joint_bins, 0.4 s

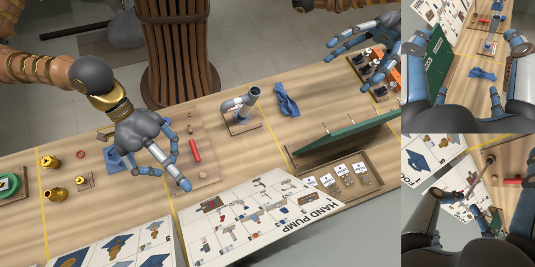R joints 48 66 -84 119 49 -68 -59, 742 -53 240, 56 41 -72, -60 80 -1, 25, tips 0 -27 177, 143 0 160, 0 18 175, -143 0 160. L joints 93 41 -45 108 97 -110 79, 501 540 280, 44 -68 -59, -43 -73 53, 195, tips 0 110 179, 110 0 179, 0 -110 179, -110 0 179. Torso joints 338. Camera 855 15 816, -32 6 -95, 11 99 3

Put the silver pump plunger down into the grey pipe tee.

126 125 127 123 126 132 127 36 128 129 130 130 128 126 128 131 131 126 128 126 128 128 128 128 128 128 128 255 128 128 128 128 128 128 128 128 128 128 128 128 128
